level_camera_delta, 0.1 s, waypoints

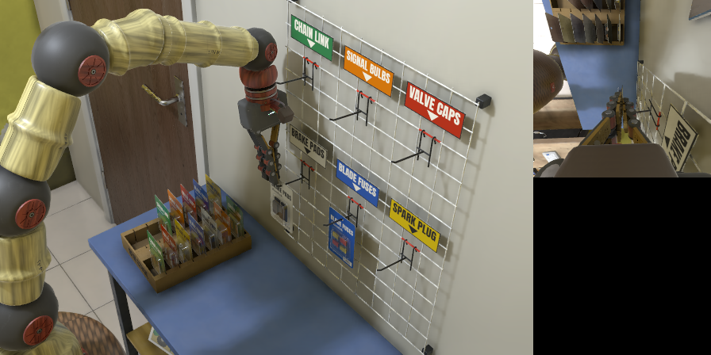R 3 927 1141, 11 98 -14, 80 0 60, 0. Base. Camera 1249, -1 64 77, 100 1 0

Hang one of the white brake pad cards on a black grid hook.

R508501507500499501499 B500500500
